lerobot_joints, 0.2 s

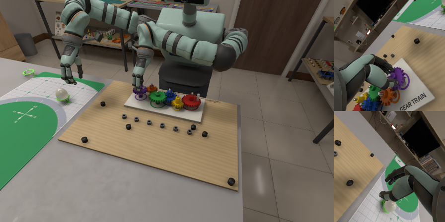R joints 143 94 -105 107 -114 73 -155, 634 -315 125, 0 0 -100, 100 -1 0, 28, tips 13 19 105, 20 60 105, 5 60 105. L joints 124 22 -68 97 109 -132 148, 536 -112 73, 0 0 -100, -100 -7 0, 19, tips 13 -23 105, 21 -54 105, 5 -54 105. Torso joints 37. Base. Camera 1075 151 482, -71 -19 -67, -29 96 3
{"right_j1.pos": 143.2, "right_j2.pos": 94.4, "right_j3.pos": -104.6, "right_j4.pos": 107.0, "right_j5.pos": -114.2, "right_j6.pos": 73.4, "right_j7.pos": -155.2, "right_grip.pos": 35, "right_thumb_x.pos": 12.9, "right_thumb_y.pos": 18.9, "right_thumb_z.pos": 104.8, "right_index_x.pos": 20.3, "right_index_y.pos": 59.7, "right_index_z.pos": 105.4, "right_middle_x.pos": 5.4, "right_middle_y.pos": 60.2, "right_middle_z.pos": 105.1, "left_j1.pos": 123.7, "left_j2.pos": 22.4, "left_j3.pos": -68.2, "left_j4.pos": 96.7, "left_j5.pos": 109.2, "left_j6.pos": -131.8, "left_j7.pos": 147.7, "left_grip.pos": 23, "left_thumb_x.pos": 13.0, "left_thumb_y.pos": -22.8, "left_thumb_z.pos": 104.5, "left_index_x.pos": 20.5, "left_index_y.pos": -53.5, "left_index_z.pos": 105.4, "left_middle_x.pos": 5.1, "left_middle_y.pos": -54.4, "left_middle_z.pos": 105.3, "t1.pos": 37.2, "forward.pos": 0.0, "left.pos": 0.0, "turn_left.pos": 0.0}

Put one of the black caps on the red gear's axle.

{"right_j1.pos": 143.2, "right_j2.pos": 94.4, "right_j3.pos": -104.6, "right_j4.pos": 107.0, "right_j5.pos": -114.2, "right_j6.pos": 73.4, "right_j7.pos": -155.2, "right_grip.pos": 36, "right_thumb_x.pos": 12.7, "right_thumb_y.pos": 19.0, "right_thumb_z.pos": 104.9, "right_index_x.pos": 20.3, "right_index_y.pos": 59.7, "right_index_z.pos": 105.4, "right_middle_x.pos": 5.5, "right_middle_y.pos": 60.2, "right_middle_z.pos": 105.1, "left_j1.pos": 123.7, "left_j2.pos": 22.4, "left_j3.pos": -68.1, "left_j4.pos": 96.7, "left_j5.pos": 109.1, "left_j6.pos": -131.8, "left_j7.pos": 147.7, "left_grip.pos": 37, "left_thumb_x.pos": 13.1, "left_thumb_y.pos": -17.3, "left_thumb_z.pos": 104.5, "left_index_x.pos": 20.4, "left_index_y.pos": -60.2, "left_index_z.pos": 105.4, "left_middle_x.pos": 5.0, "left_middle_y.pos": -60.0, "left_middle_z.pos": 105.3, "t1.pos": 37.3, "forward.pos": 0.0, "left.pos": 0.0, "turn_left.pos": 0.0}
